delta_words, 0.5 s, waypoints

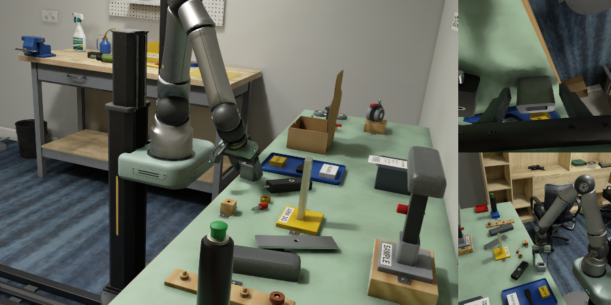R 93 490 1304, 35 83 44, -78 0 62, 74. Base. Camera 520, 2 32 95, 100 -7 0

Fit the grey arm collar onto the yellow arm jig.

R right 2 down 5 away 3 tipaway 0 close 35
